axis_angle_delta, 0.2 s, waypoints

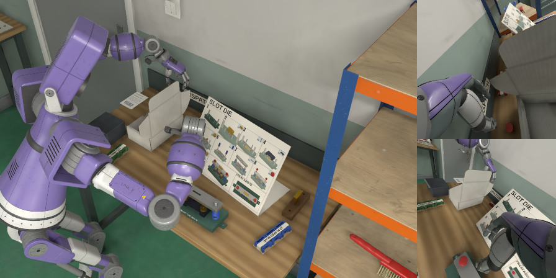R 428 -190 229, -21 2 -98, 65 75 -13, 52, tips 15 13 125, 24 80 126, 6 81 125, -10 40 66. L 637 272 174, 0 0 -100, -76 65 0, 45, tips 15 -17 125, 24 -77 126, 6 -77 125, -10 -41 66. Base. Camera -131 -1273 1398, 38 64 -67, 85 -52 -1

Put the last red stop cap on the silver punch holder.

right position: 0.0 -0.1 -0.1; rotation: -0.39 -0.85 -0.34 0.5; gripper: 5.3; thumb: 0.1 -0.1 -0.1; index: 0.0 0.0 0.0; middle: 0.0 0.0 0.1; ring: 0.0 0.0 0.0
left position: -0.3 0.4 -5.5; rotation: 0.56 0.79 0.26 1.6; gripper: 4.5; thumb: 0.0 0.0 0.0; index: 0.1 0.1 0.0; middle: 0.0 0.0 0.0; ring: 0.0 0.0 -0.1
base: 0.0 0.0 0.0
